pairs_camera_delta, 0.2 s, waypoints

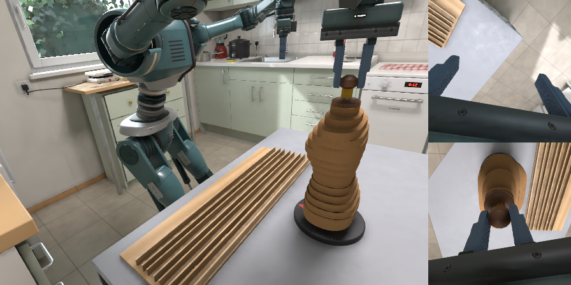R 250 -115 441, 8 91 41, -91 -11 41, 28. L 266 -343 921, 8 91 41, 28 -42 86, 110. Base. Camera 433, -8 -91 -41

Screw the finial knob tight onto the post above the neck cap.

R: position x=+1 y=+1 z=+1 rotation rx=+2.2 ry=+26.3 rz=+12.0 grip=-27 | L: position x=+1 y=+0 z=+0 | base forward=+0 left=+0 turn_left=+0.0
